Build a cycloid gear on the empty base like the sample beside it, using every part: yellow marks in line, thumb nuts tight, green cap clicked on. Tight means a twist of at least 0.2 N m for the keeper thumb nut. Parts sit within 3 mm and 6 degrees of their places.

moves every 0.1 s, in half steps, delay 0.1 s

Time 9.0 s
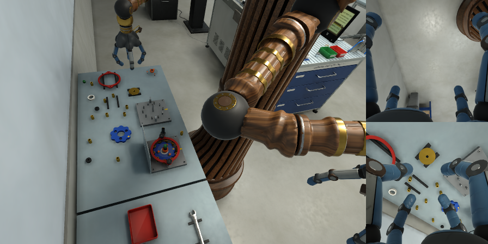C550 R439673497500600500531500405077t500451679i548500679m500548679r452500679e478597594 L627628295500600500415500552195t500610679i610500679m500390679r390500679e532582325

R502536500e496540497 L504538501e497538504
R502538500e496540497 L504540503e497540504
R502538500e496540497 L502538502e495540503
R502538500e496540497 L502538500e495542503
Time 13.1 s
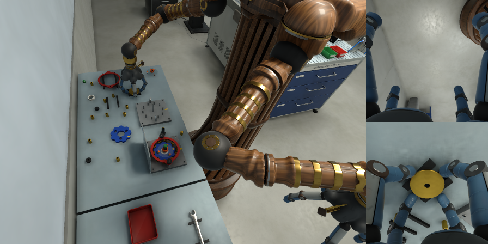C550 R439724496500600500530500405067t500457679i544500678m500544678r456500679e481641591 L627663295500600500415500552195t500610679i610500679m500390679r390500679e532619325

Ri501500500m500501500r504500500
Rt500505498i495500498m500495498r505500498
Rt500511497i488500496m500489496r511500496
R502498500500502500500t500514496i482500494m500484494r516500494
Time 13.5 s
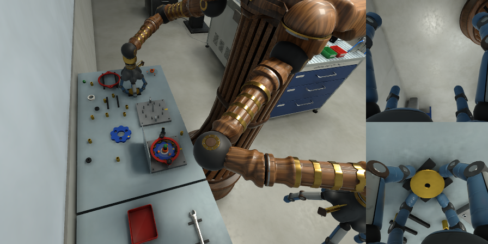C550 R439724496500600500529500404064t500458679i543500678m500542678r459500678e480642591 L627663295500600500415500552195t500610679i610500679m500390679r390500679e532619325

R502484500t500512496m500484494
R504464499
R509442493
R517428482500502500500
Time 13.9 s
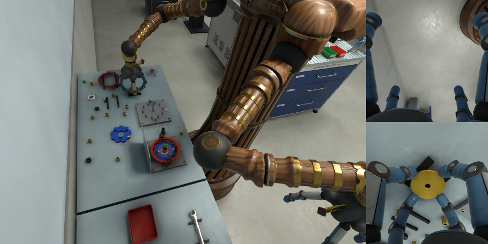C550 R440719495500600500528500404062t500460679i542500678m500542678r460500678e480640591 L627663295500600500415500552195t500610679i610500679m500390679r390500679e532619325

R536430459500506500500
R556444433500506500500
R569468417500506500500
R574486412500506500500
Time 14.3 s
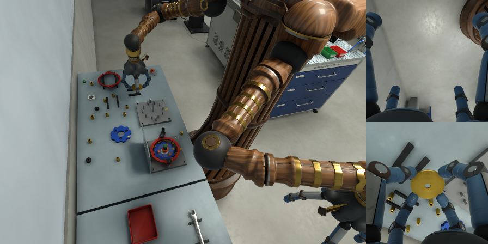C550 R449705484499600500524500403062t500460679i542500678m500542678r460500678e474639587 L627663295500600500415500552195t500610679i610500679m500390679r390500679e532619325

R576494410500506498500e443522419
R575498412498506498500e433498416
R568500419498506500500e446506415
R561498430500504500500e451504418
